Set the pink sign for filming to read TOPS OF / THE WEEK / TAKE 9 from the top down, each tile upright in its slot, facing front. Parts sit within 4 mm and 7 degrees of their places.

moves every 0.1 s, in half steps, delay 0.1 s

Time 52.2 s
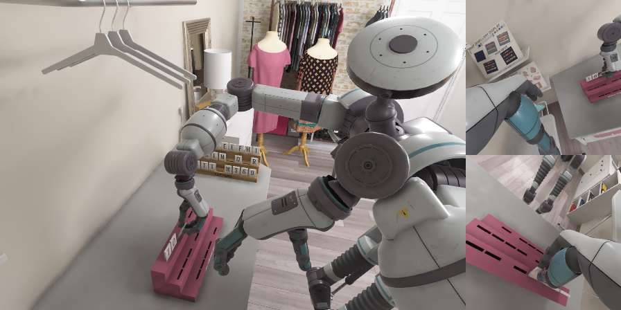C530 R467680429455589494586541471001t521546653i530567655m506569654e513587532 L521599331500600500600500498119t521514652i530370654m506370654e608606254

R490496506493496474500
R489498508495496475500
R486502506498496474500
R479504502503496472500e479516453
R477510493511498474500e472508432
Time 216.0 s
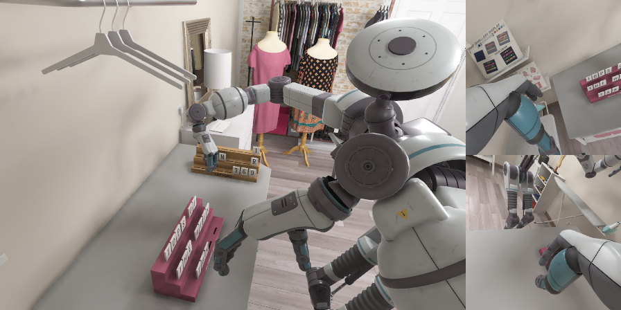C530 R480673524496600509547510412024t522536653i530580654m506579655e563595583 L521599331500600500600500498119t521514652i530370654m506370654e607607254

R488500645504536502500
R487500647503536499500e544494518
R487500647503538499500e536490514
R488500645504538502500e528492512
R489502643504536502500e520498508
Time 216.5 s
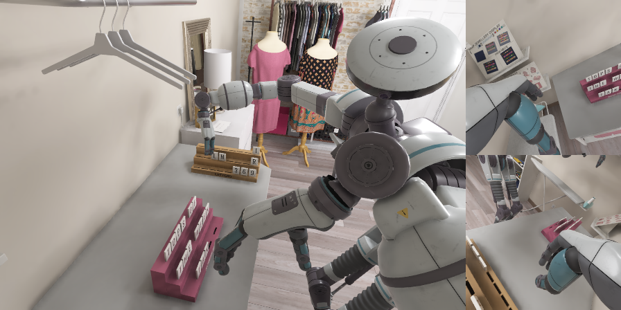C530 R477672562499599511515511402024t522536653i530580654m506579655e576594589 L521599331500600500600500498119t521514652i530370654m506370654e607606254

R489500639504534502500e512502504
R487500630504534502500e500502500
R490502612504530500500e495500497
R492504590503524499500
R492504563502516501500
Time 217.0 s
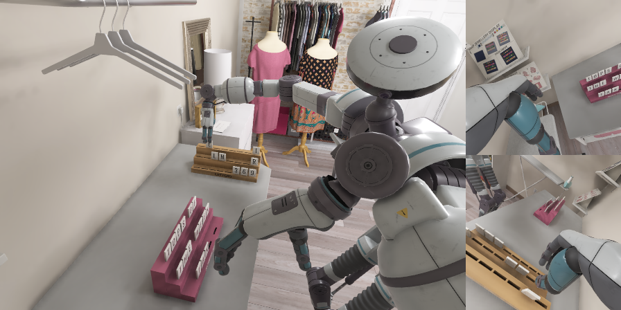C530 R474673595503599513486513402024t522536653i530580654m506579655e578594590 L521599331500600500600500498119t521514652i530370654m506370654e607607254

R494508542502510501500
R497506519
R497502505
hold
hold
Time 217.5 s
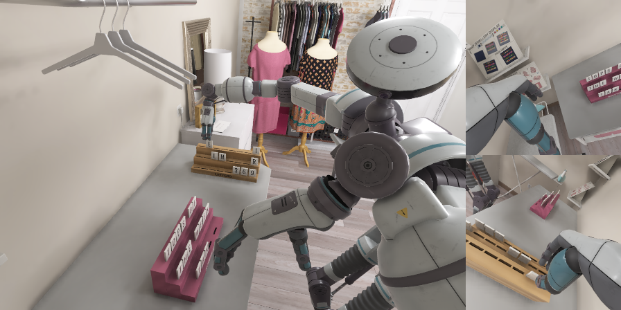C530 R473674603503599513480513403024t522536653i530580654m506579655e576595589 L521599331500600500600500498119t521514652i530370654m506370654e607606254

R501518503503500499500t500503500i500499500m500498500
R502534505t500507500i500496500m500495500
R502540505i500496500
R502532505t499506500i500495500m500495500
R501522503t499505500i500495500m500495500
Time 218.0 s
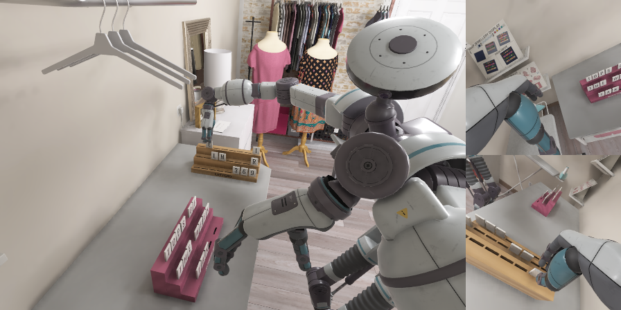C530 R474680604504599514480514403014t522542654i530577655m506575655e575597588 L521599331500600500600500498119t521514652i530370654m506370654e607606254

R501514503t500505500i500495500m500495500
R499506502t500505500i500495500m500495500
Rt500505500i500495500m500498500
Rt500500499i500495500m500500499
R500502500t500505498i500498499m500498499
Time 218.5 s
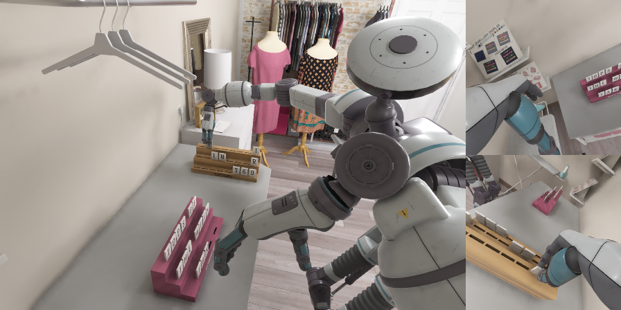C530 R474682604503599514480514403004t521546654i530570655m506570655e574599588 L521599331500600500600500498119t521514652i530370654m506370654e607606254

Rt501510497i499496498m500496499
Rt502516495i499493497m500494498
Rt502516495i500492497
R500500500
hold
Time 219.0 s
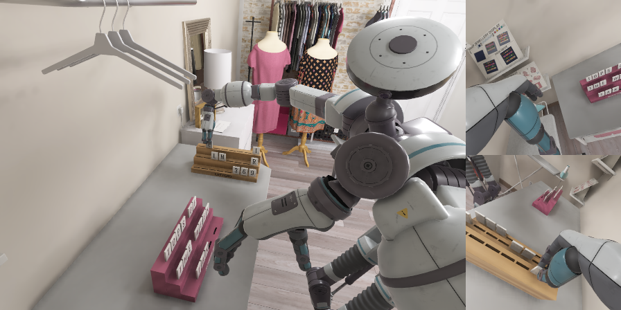C530 R474682604503599514480514403001t521548653i530570655m506570655e574599588 L521599331500600500600500498119t521514652i530370654m506370654e607606254

R500494500
R500488500
R499482497
R499476497
R500468496e512482504
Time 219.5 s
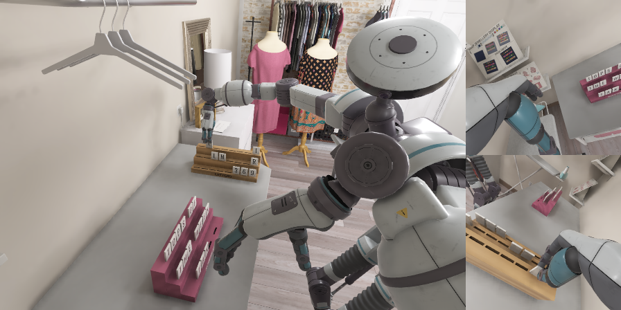C530 R474680604503599514480514403001t522548653i530569655m506570655e575598588 L521599331500600500600500498119t521514652i530370654m506370654e607606254

R501462489500498500500e513480505
R504466462502490501500e523482507
R509474430504482502500e526486511
R513484401504474502500e528488510
R516488382505468503500e522492509
